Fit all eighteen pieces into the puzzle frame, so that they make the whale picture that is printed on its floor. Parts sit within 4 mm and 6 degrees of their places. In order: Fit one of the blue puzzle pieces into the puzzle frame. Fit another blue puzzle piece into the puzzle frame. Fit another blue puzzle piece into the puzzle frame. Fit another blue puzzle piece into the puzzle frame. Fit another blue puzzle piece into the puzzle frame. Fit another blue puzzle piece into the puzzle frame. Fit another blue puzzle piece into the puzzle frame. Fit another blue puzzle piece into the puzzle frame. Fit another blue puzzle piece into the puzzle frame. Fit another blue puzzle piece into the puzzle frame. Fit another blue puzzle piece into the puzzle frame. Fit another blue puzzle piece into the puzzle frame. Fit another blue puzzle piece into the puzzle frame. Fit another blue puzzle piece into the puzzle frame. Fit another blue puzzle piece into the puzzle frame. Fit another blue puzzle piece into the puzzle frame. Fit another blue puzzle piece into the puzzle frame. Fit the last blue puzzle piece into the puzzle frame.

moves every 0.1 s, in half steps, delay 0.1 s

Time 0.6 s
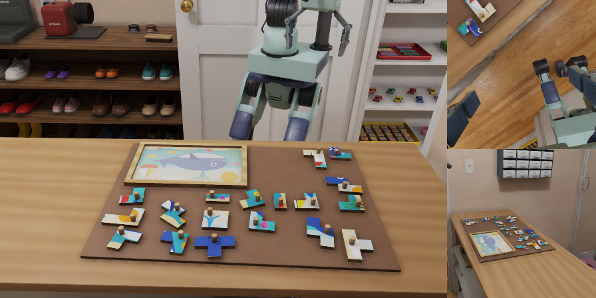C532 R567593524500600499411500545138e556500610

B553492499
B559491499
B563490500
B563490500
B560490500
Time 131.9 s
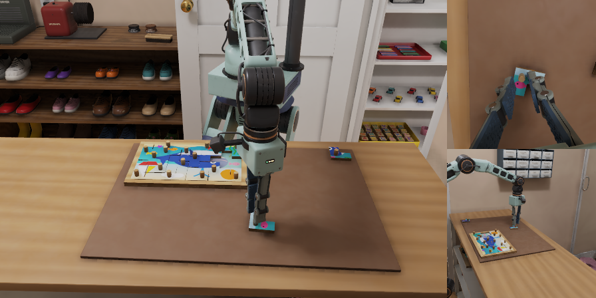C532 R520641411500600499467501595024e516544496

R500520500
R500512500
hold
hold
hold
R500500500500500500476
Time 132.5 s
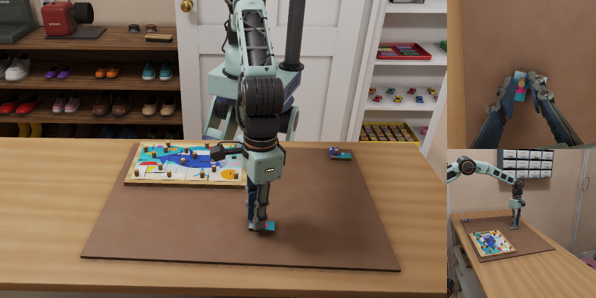C532 R520645411500600499467501595024e516546495

hold
hold
hold
hold
hold
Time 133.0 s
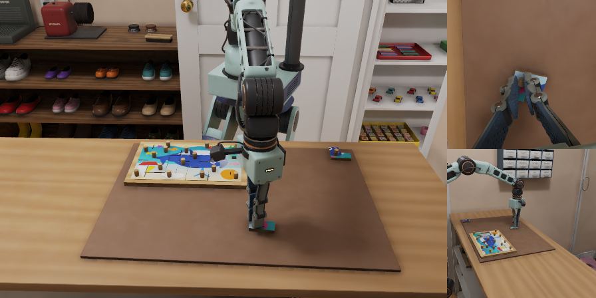C532 R520645411500600499467501595011e516546495

R500490500
R500474500
R500460503500498500500
R499454508500492500500
R495462528502476499500
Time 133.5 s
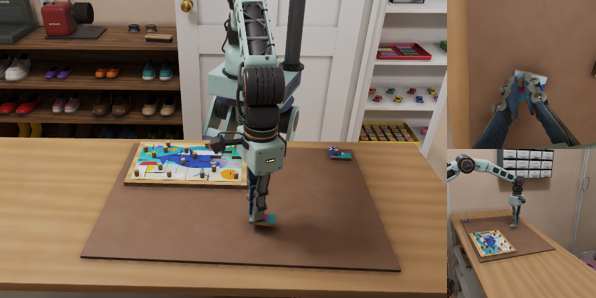C532 R520639412500600499466501594010e516544496

R490472556503452500500e474442541
R486486581501430502500e465428557
R482494598500416500500
R481498604502410499500
R481500606503406500500
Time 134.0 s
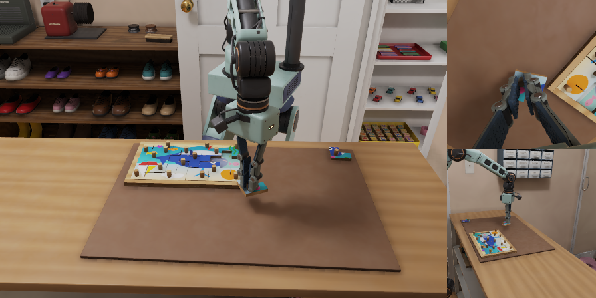C532 R517634431500600499420501560010e509527509

R483502608503406500500
R481500606503406500500
R483502599503412500500
R485504590503422500500
R488514566503442500500
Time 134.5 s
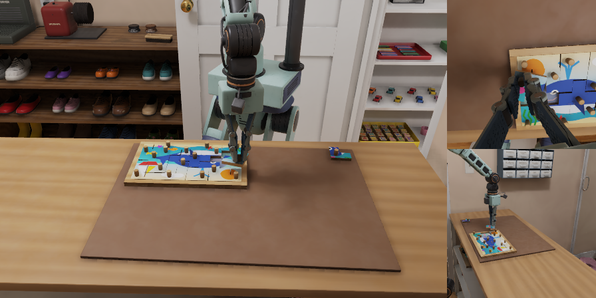C532 R512634459500600499402500478010e502513529

R493528535503470500500
R498532510503490500500
R500524500
R500512500
hold
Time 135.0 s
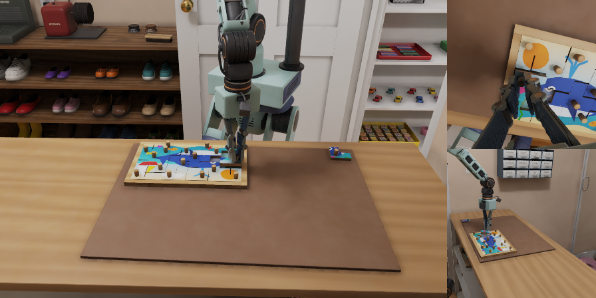C532 R511640466500600500409500458010e500512532

hold
R500500500
hold
R500502500
R500504500
R500508500
R502510499
R502512499
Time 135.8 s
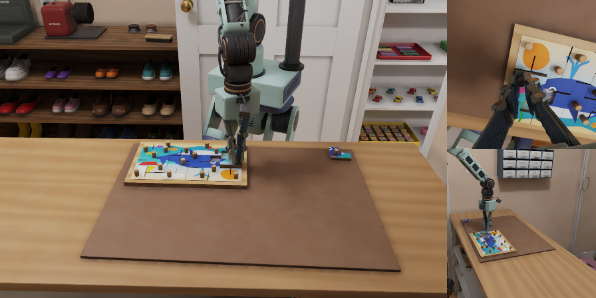C532 R511641466500600500409500458010e500512531

R502512499
R502510499
hold
hold
R500500500500500500513
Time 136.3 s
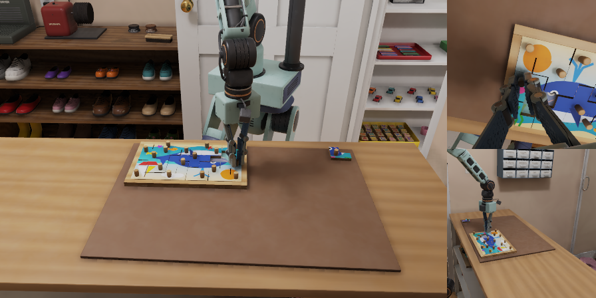C532 R511643466500600500409500458010e499513529

hold
hold
hold
R500498500
R500482500
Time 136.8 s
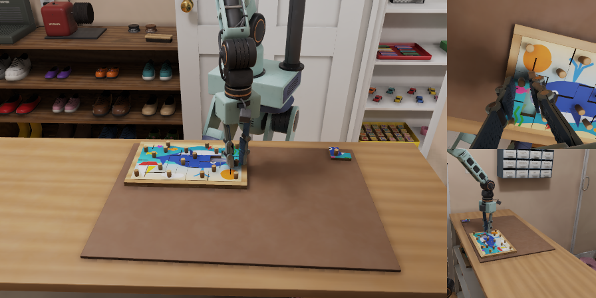C532 R511643466500600500409500458024e499513529

R503466500
R510462502
R522468504500502500500
R546480510500504500500
R568488515500506500500
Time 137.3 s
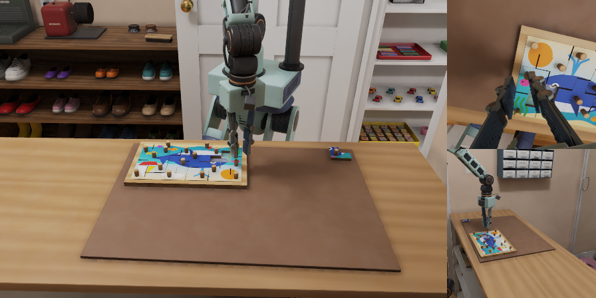C532 R515635467500600500409500459024e502510534

R591496519500508500500
R603498521500510500500
R608500523500510500500e533500495
R605500523500510497500
R603502524500510497500
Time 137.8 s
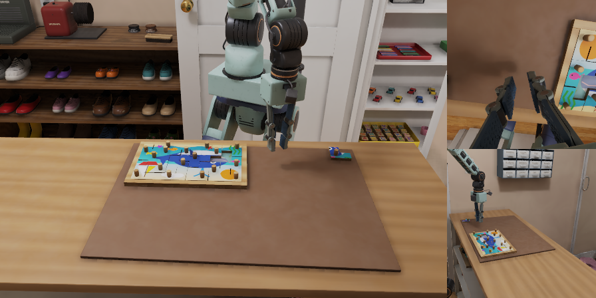C532 R541634472500600500406500467024e511509534

R605502523500508500500
R606504522500508500500
R603508521502510499500
R592512521502510499500
R580516518499508498500
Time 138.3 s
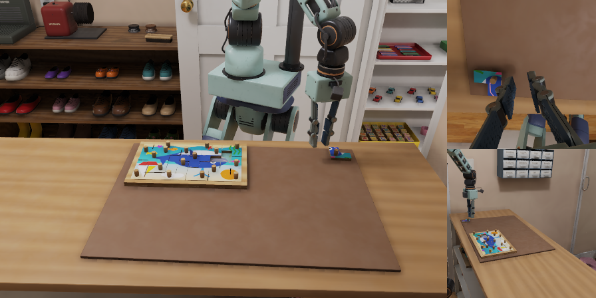C532 R570636478500600500403500476024e523511530

R559516513
R532512506500502497500
R513506502
hold
R500500500500500500500
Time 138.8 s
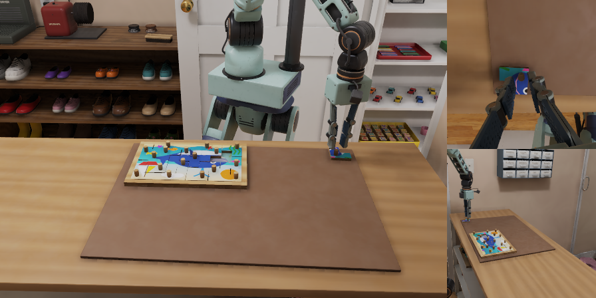C532 R581639480501600500402501479024e529513526

hold
R500502500
R500514500
R500526500
R500526500
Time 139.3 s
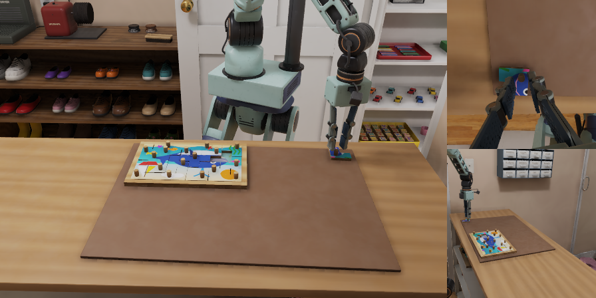C532 R581641480501600500402501479024e530514525

R500520500
hold
R500504500
hold
hold
R500498500500500500476
